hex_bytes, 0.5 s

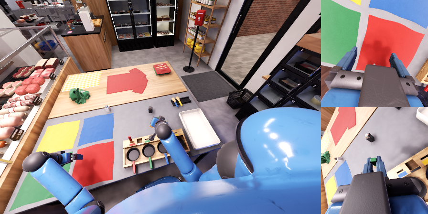R -24 614 400, -18 66 73, 90 42 -16, 15. L -536 702 166, -10 97 24, 93 0 37, 94. Base. Camera 820, 0 77 64, 100 0 0

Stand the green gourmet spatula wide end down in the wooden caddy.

59F67B7018178153CCFFF800800800800800800000800800800
